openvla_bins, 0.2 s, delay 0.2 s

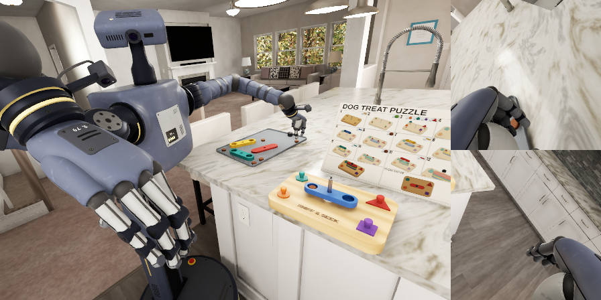R -97 92 254, 9 91 40, 94 6 -35, 96, tips 15 -12 123, 21 106 124, 4 106 125, -13 107 122, -28 104 102. L 381 -76 1110, 9 91 40, -75 33 -58, 17, tips 14 -24 125, 15 -70 126, 6 -43 74, -10 -41 66, -21 -40 59. Base. Camera 1409, -9 -91 -40

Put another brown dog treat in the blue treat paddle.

128 128 128 128 128 128 255 128 128 128 128 128 128 128 128 128 128 128 128 128 128 128 133 123 153 128 128 128 47 128 128 128 128 128 128 128 128 128 128 128 128 128 128 128 128 128 128
